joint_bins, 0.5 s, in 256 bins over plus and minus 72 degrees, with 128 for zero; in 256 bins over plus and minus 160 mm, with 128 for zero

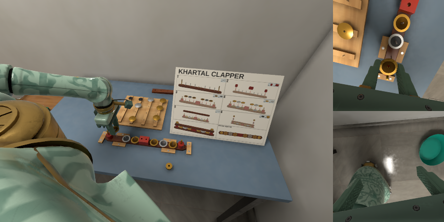R joints 34 -5 116 116 115 120 63, 47 -493 764, -1 0 -100, -72 -69 1, 110. L joints 91 105 -115 123 94 -76 -10, 249 483 896, 1 1 -100, -80 -60 -1, 33. Torso joints 363. Base. Head 43 46. Camera 115 55 1402, 51 48 -72, 68 -73 0

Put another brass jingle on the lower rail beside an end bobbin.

128 128 128 128 128 128 128 255 126 127 124 129 122 133 126 0 128 128 128 128 128 128
